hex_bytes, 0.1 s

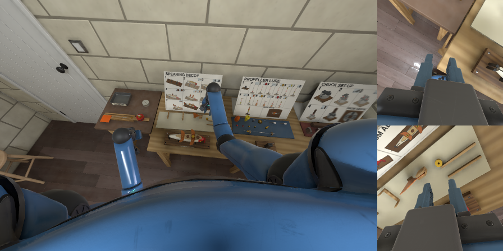R 138 739 519, 0 100 -1, 86 0 -50, 31. L -314 706 318, -10 91 41, 97 0 25, 28. Camera 863, 0 87 49, 100 0 0

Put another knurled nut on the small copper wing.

82F8078E380080263AAC4800800800800800800B39
